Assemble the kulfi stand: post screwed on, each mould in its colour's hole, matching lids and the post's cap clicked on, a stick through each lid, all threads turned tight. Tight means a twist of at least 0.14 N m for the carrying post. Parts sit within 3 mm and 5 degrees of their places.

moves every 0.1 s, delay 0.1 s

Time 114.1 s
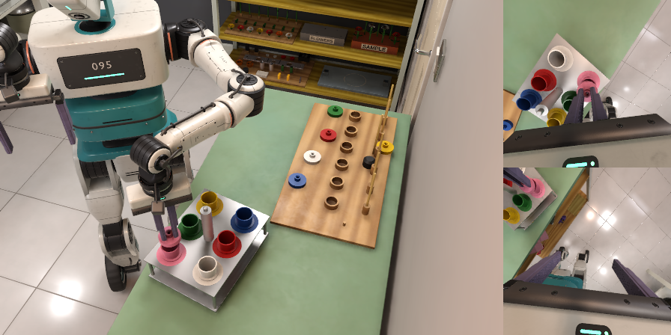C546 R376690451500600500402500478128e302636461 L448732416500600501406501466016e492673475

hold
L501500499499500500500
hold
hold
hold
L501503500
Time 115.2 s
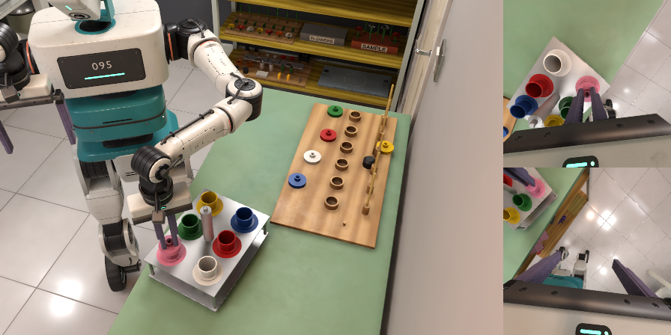C546 R376690451500600500402500478128e302636461 L448736415500600500406500466016e492675475

hold
L500505500
L500510500
L500515500
L500520500
L500522501
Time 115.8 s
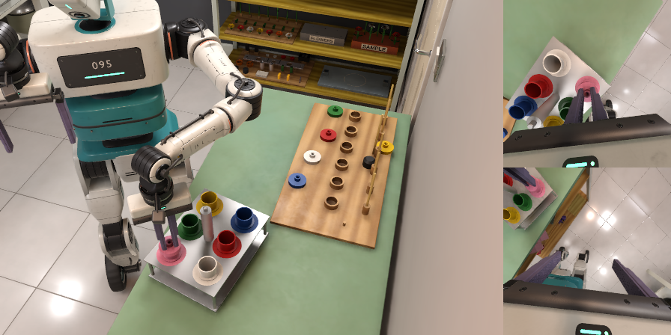C546 R376689452500600500402500478128e302636460 L448737415500600499406500466016e492676475

L501523500
hold
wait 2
L500512500
L500502500501500500513e501496500
L500500500
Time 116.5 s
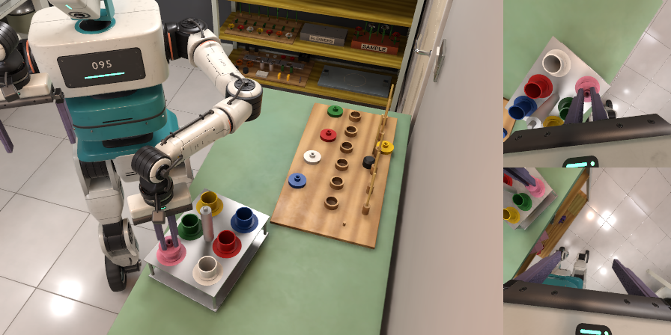C546 R376690451500600500402500478128e302636461 L448737415500600500406500466020e492675475

hold
hold
hold
hold
L501485502
L503470506500500500504
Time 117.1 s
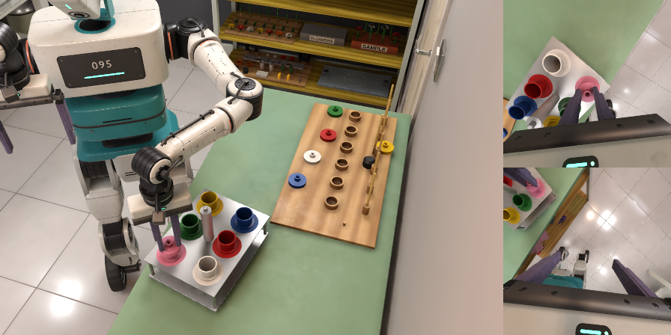C546 R376690451500600500402500478128e302635460 L448734415500600500406500466029e492674475

L510469516
L517478528
L524493537
L528505541
L531511542
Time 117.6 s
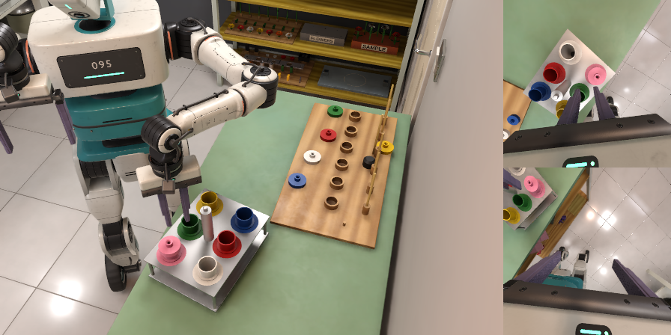C546 R376690451500600500402500478128e302635460 L458726431500600499406500466033e507672486

L534513540e535506536
L537513537e532505539
L538513535e530505542
L540513534
L541512532
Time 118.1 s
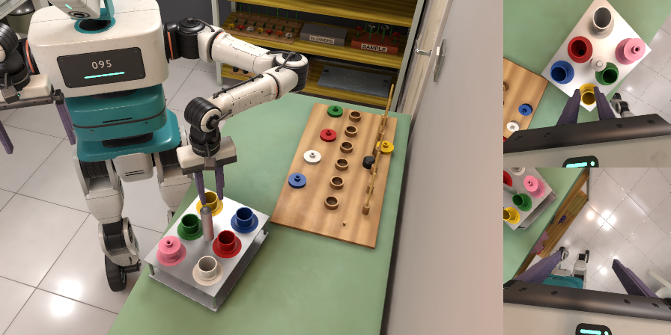C546 R376690451500600500402500478128e302635460 L478732451500600499406500466033e525675509

L541513531
L541513530
L542512530
L542512530
L542512530
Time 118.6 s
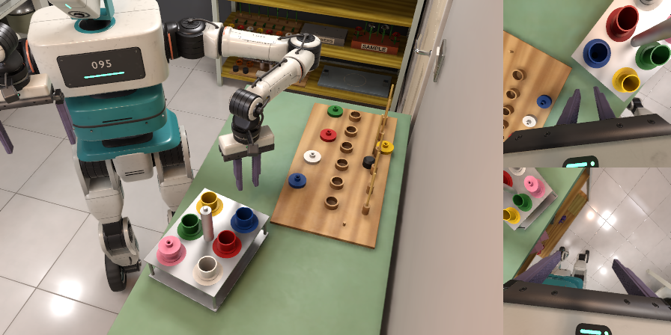C546 R376690451500600500402500478128e302635460 L498739466500600499406500466033e533677536

L542512530
L542512530
L541513530
L540516528
L536520526
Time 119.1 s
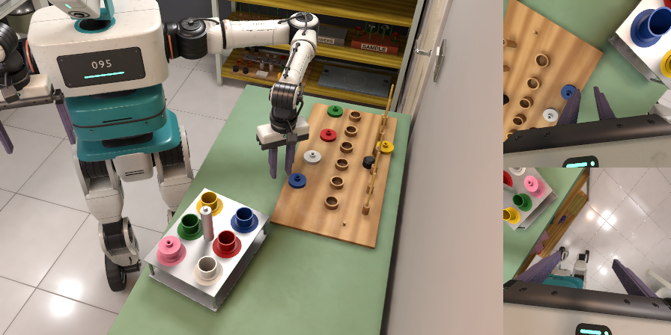C546 R376690451500600500402500478128e302635460 L520746483500600499406500466033e531674559

L525521518
L513518509
L504511503
hold
hold
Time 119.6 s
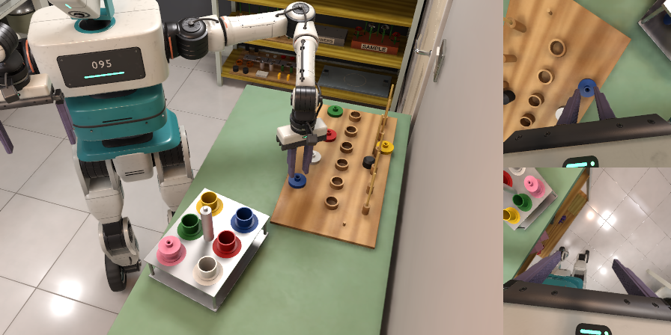C546 R376690451500600500402500478128e302635460 L530754490500600500406500466033e530673564

hold
hold
L500507499
L500514499
L500514499
L499510500
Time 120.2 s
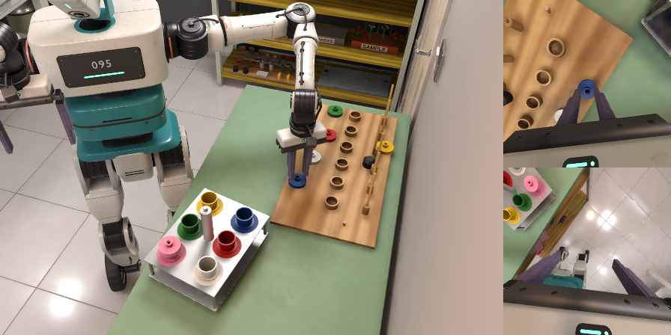C546 R376690451500600500402500478128e302635460 L530758489500600500406500466033e530674563

L499506500
hold
hold
L500500500500500500478
hold
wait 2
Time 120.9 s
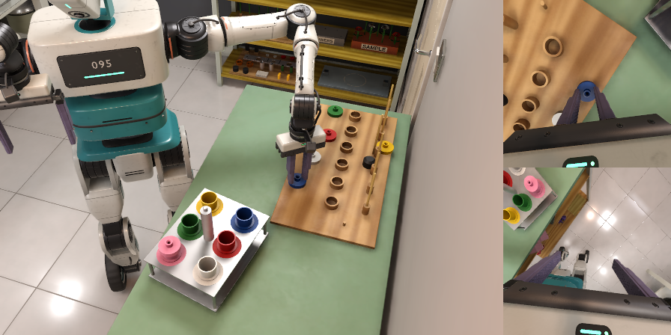C546 R376690451500600500402500478128e302635460 L530760490500600500406500466033e531674562

hold
hold
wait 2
L500485499
L498470497
L492461491
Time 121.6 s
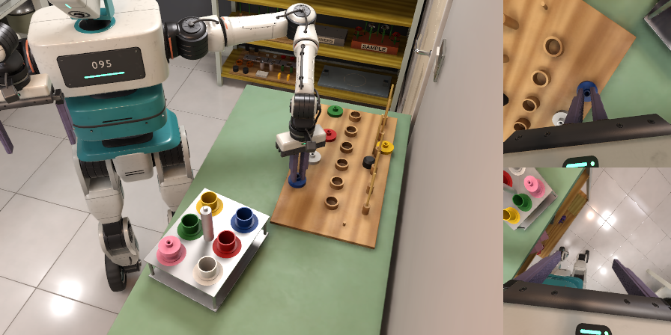C546 R376690451500600500402500478128e302635460 L530756489500600499406500466016e530673563

L487459483
L480465474
L475473467
L471480463
Re500501500 L470486461e501501452
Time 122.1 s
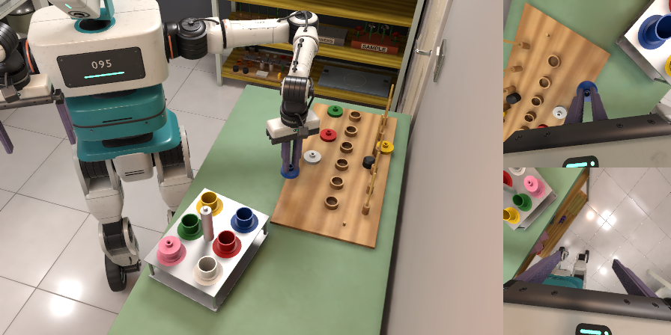C546 R376690451500600500402500478128e302635460 L520737476500600500406500466016e533676547

L470490460e498498452
L470492460e495498452
L469494460
L469493460
L470494460
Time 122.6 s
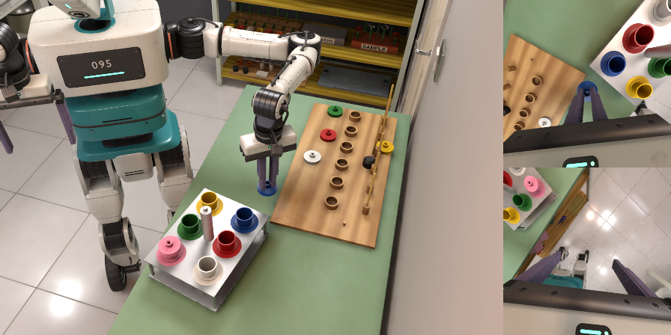C546 R376690451500600500402500478128e302635460 L501732452500600501406500466016e529675521

L471496463
L479501472
L487506484
L495506493
L499502498
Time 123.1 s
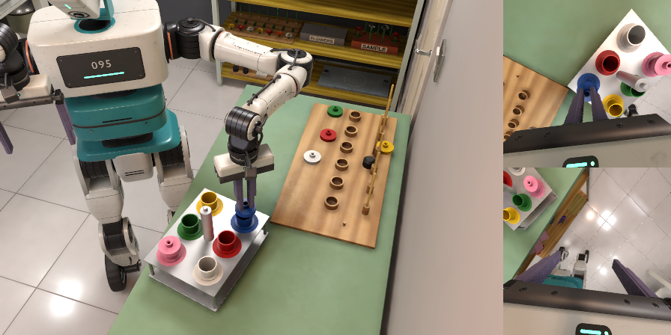C546 R376690451500600500402500478128e302635460 L492732439500600500406500466016e523676506

hold
hold
hold
L500504500
L499508500
L499510500
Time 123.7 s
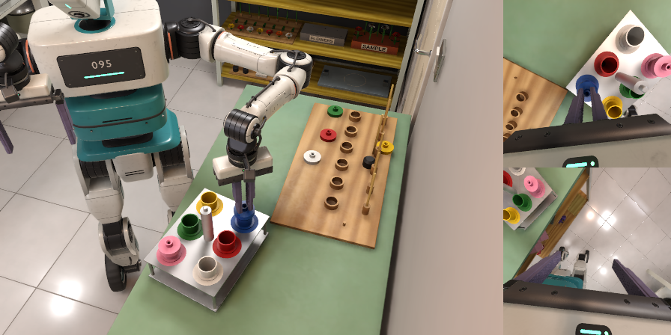C546 R376690451500600500402500478128e302635460 L492734439500600500406500466016e523677506

L500508500
L500505500
hold
hold
L500505500
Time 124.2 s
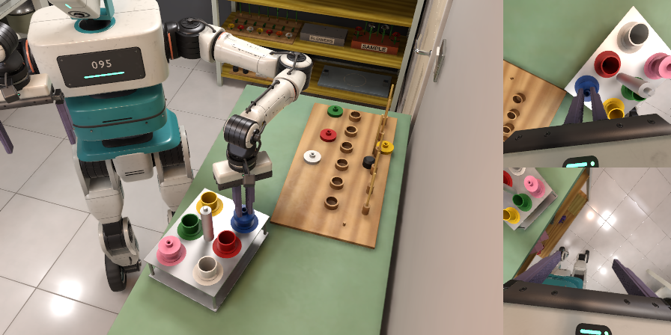C546 R376690451500600500402500478128e302635460 L491736439500600500406500466016e524678507

L500510500
L500515501
L500520501e500503500
L500522501
L500523500
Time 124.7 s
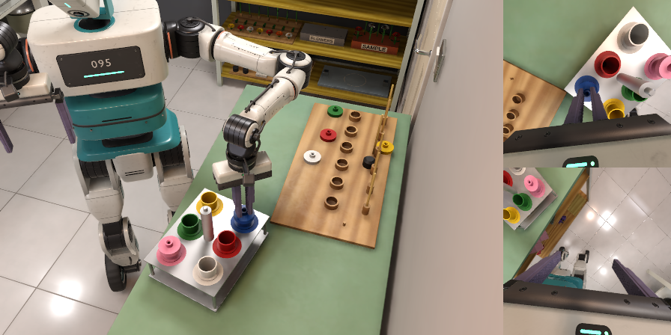C546 R375690452500600500402500478128e302635460 L491737439501600498406500466016e524677507

hold
hold
L500512501
L500503501502501501513
L500501501
L500500501
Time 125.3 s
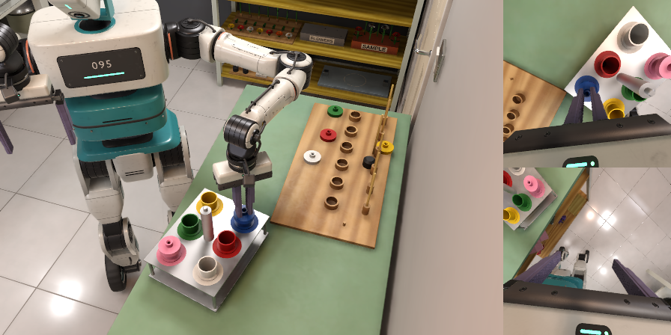C546 R376690451500600500402500478128e302636460 L491737439500600500406500467016e524677507

hold
hold
hold
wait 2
L501489502
L504479506500500500504
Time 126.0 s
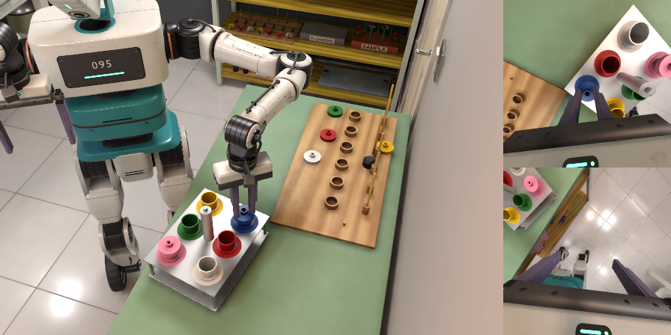C546 R376690451500600500402500478128e302635460 L492735440500600500406500467029e524677507

L513482518
L522493531
L528504539
L529510541
L528512541
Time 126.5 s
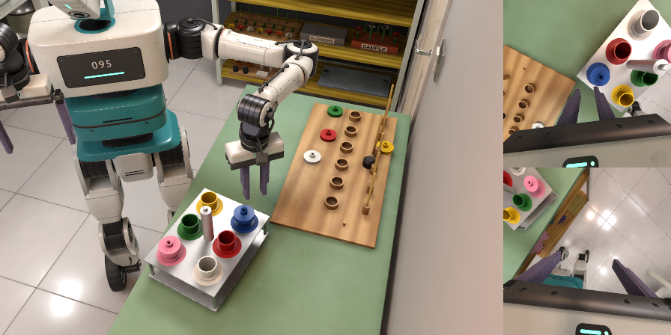C546 R376690451500600500402500478128e302635460 L503732456500600500406500467033e531676525

L528513541
L529514541500499500500
L529514541
L529513541
L529513541
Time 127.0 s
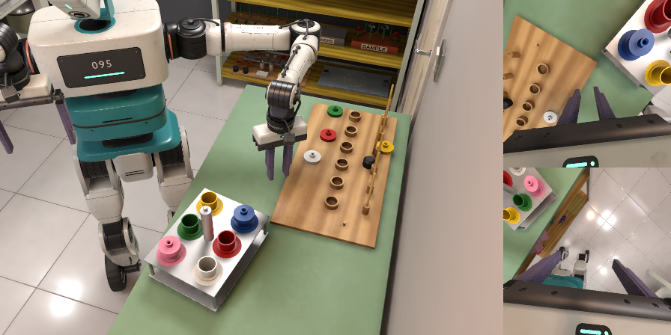C546 R376690451500600500402500478128e302635460 L517739477500600499406499466033e532675553

L529514541
L528514541e490495541
L528513541e487496540
L529513541e486497535
L529514540
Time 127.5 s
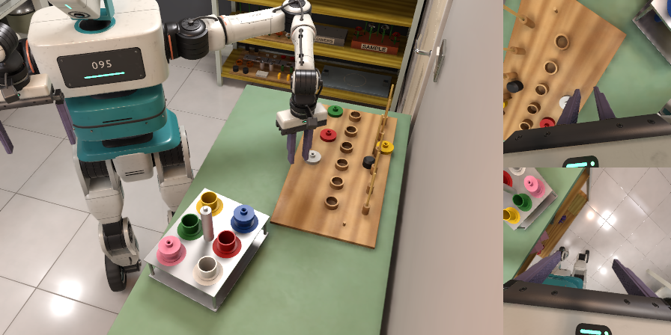C546 R376690451500600500402500478128e302635460 L534747502500600500406499466033e526672576

L526515537
L519515527
L511513515501499499500
L505508507
L501503502
